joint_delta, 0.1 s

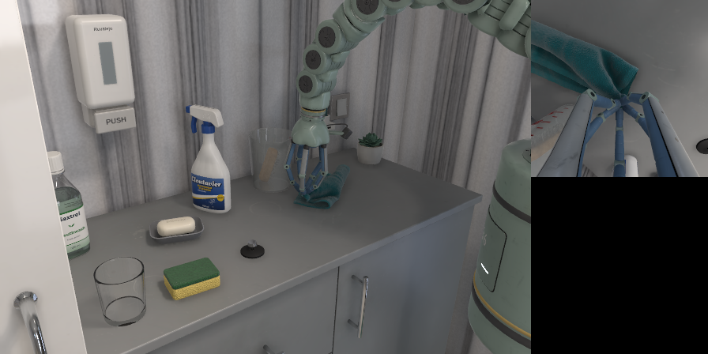R joints 41 21 -10 16 10 15 -81, 522 -291 47, 7 -7 -99, 62 79 -1, 2, tips 0 -4 189, 6 -2 192, 6 8 192, -5 7 192, -5 -2 191. Torso joints 250. Camera 354 778 535, 23 -89 -39, -97 -25 0

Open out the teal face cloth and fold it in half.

R501503499497497501498568t500533479i448517462m466454461r532456462l550516464
